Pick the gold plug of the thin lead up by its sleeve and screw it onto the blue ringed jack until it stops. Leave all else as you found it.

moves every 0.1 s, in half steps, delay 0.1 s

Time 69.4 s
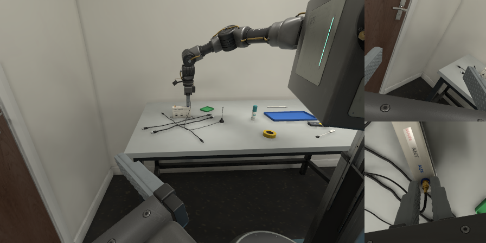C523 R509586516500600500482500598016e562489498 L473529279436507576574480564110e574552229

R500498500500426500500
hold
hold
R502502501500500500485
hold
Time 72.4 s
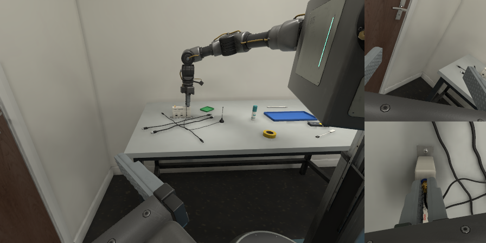C523 R509586516500600501519501402008e563496499 L473529279436507576574480564110e574552229

R501500498500554500500e497498500
R501500498500552500500
R501500498500540500500
R500500500500486500500
hold
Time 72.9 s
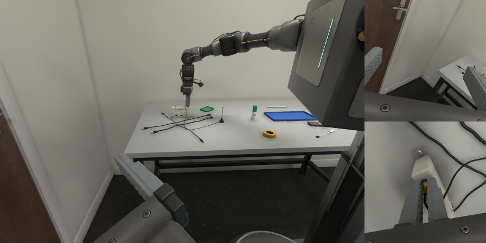C523 R509586516500600501480501402008e563496499 L473529279436507576574481564110e574552229

hold
hold
hold
R500500500500510500500
R500500500500518500500
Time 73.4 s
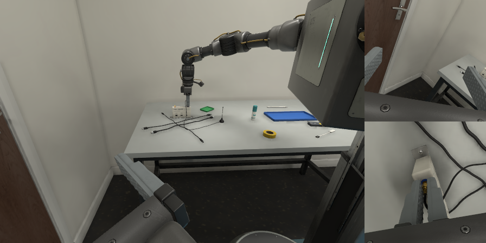C523 R509586516500600501491501400008e563496499 L473529279436507576574481564110e574552229

R500500500500520500500
R500500500500518500500
hold
hold
hold
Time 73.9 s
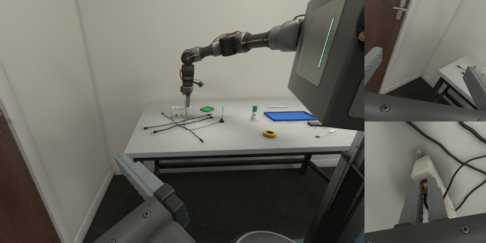C523 R509586516501600501480501402008e563496499 L473529279436507576574480564110e574552229

R500500500500502500514
hold
hold
hold
R500488500e502482501
R500468500e505464504
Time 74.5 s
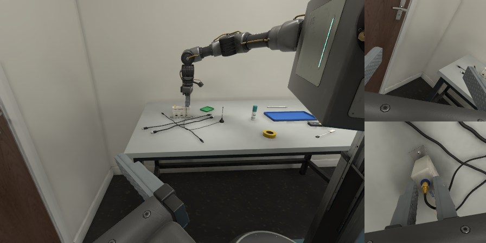C523 R509586516501600501479501402022e563497499 L473529279436507576574480564110e574552229

R504442498500500500509e510448510
R508420493e518436516
R517404485500500500540e529424518
R531400476500500500540e541412519
R541412466500500500540e554420521
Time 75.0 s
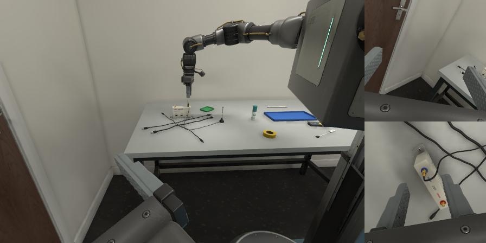C523 R512566513500600501479501402059e569478503 L473529279436507576574480564110e574552229

R550434461500500500540e557438521
R548458461498500499539e546456515
R537478468e533472510
R523490480
hold
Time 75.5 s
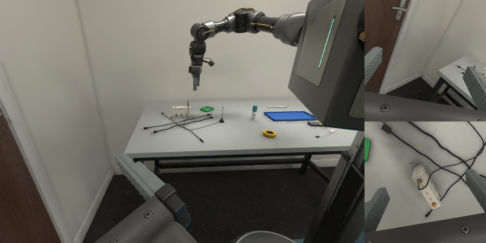C523 R522555505500600501479501402110e580468507 L473529279436507576574481564110e574552229

hold
hold
hold
hold
hold
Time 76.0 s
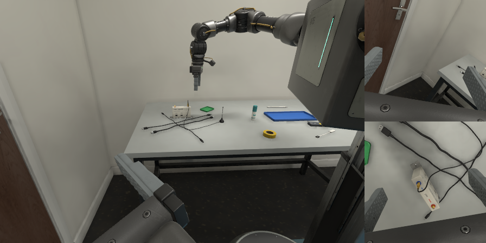C523 R522555504500600501479501402110e580468507 L473529279436507576574481564110e574552229

hold
hold
hold
hold
hold
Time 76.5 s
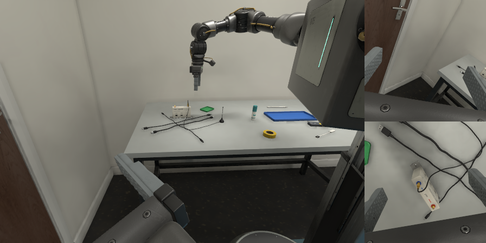C523 R522555504500600501479501402110e580468507 L473529279436507576574480564110e574552229

done
